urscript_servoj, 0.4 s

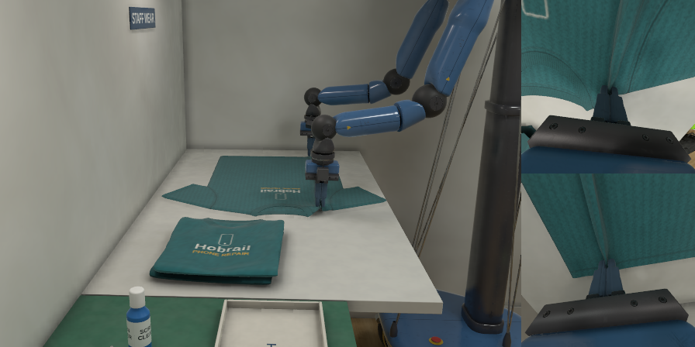R joints 13 15 69 0 -83 77, 513 -315 28, 2 0 -100, 100 0 2, 4. L joints 12 14 70 0 -83 78, 512 306 28, 2 0 -100, -100 0 -2, 5. Torso joints 801. Base. Camera 621 1883 559, 4 -96 -27, -100 -4 0
servoj([0.2273, 0.2563, 1.2067, 0.0037, -1.4462, 1.3441]) # right
rq_move(244) # right
servoj([0.2080, 0.2455, 1.2214, 0.0046, -1.4464, 1.3655]) # left
rq_move(242) # left
set_torso([0.801])
set_base([0.000, 0.000, 0.0000])

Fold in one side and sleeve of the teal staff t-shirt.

servoj([0.2321, 0.2111, 1.4347, 0.0117, -1.5794, 1.3399]) # right
rq_move(240) # right
servoj([0.2156, 0.2023, 1.4470, 0.0164, -1.5801, 1.3593]) # left
rq_move(255) # left
set_base([0.000, 0.000, -0.0004])
